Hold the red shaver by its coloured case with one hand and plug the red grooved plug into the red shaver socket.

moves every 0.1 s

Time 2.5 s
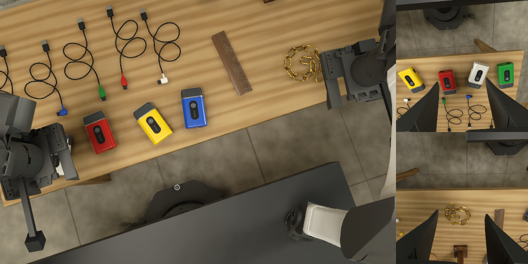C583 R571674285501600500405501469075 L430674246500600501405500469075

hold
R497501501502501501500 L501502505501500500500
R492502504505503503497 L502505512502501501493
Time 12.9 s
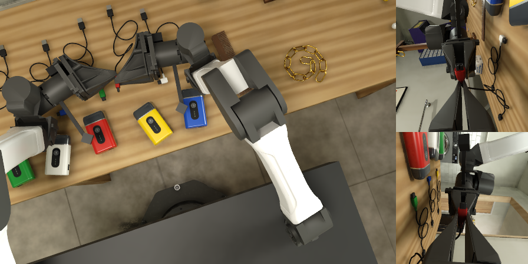C583 R446698307401500484500400499012 L452695308581504559494600502003

L500498499501501499505
hold
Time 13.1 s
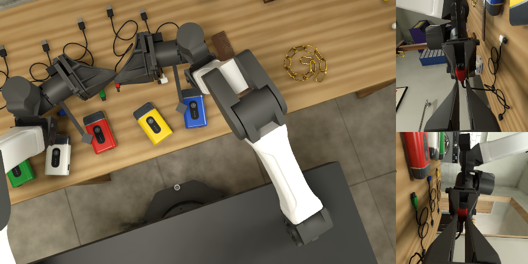C583 R446699307401500484500400499012 L452695308581504559494600502007

R499502501
L498498498
L495498496501501500500
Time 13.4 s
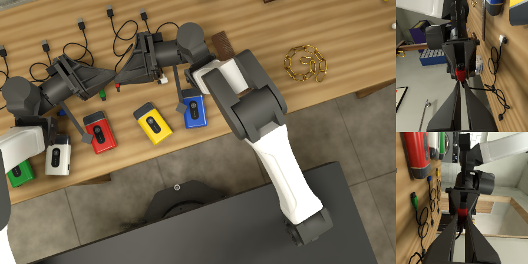C583 R446699307401500484500400498012 L452695308581504559494600502007

L489499492500500500500
L482500488499499502500
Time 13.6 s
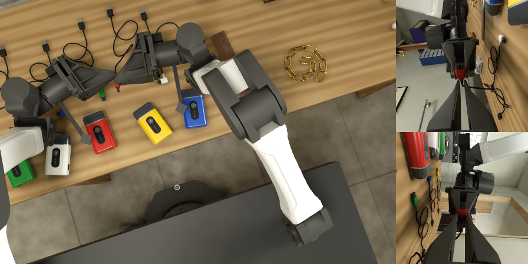C583 R446699307401500484500400498012 L451696307580504559494600502007

L478499485496497504503
L476499484493493508500
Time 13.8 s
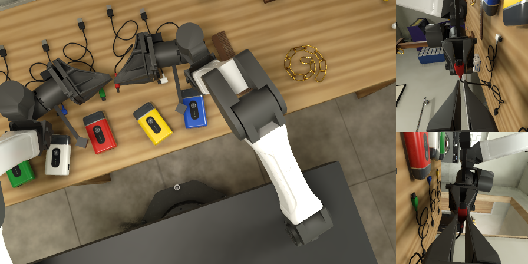C583 R446699307401500484500400498012 L447695305579505561493600500010

L479503482489490513504
L485509479483488518500
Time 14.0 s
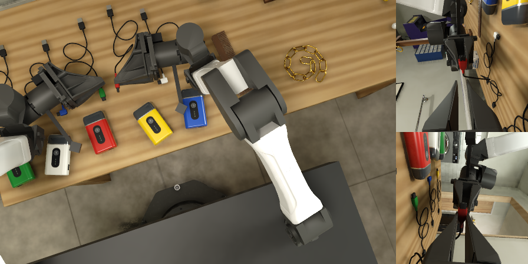C583 R446699307401500484500400498012 L444694303577510563490599497014

L490515478479488523500
L492520476476489528500
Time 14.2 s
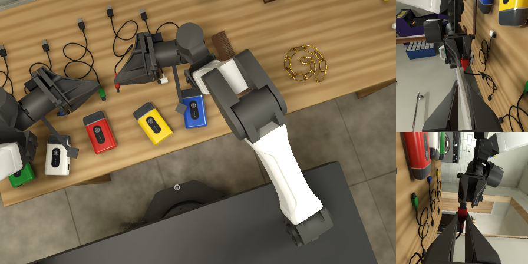C583 R446699307401500484500400498012 L443692300572519566482598491014

L492526474473491531505
L491531470470494534500
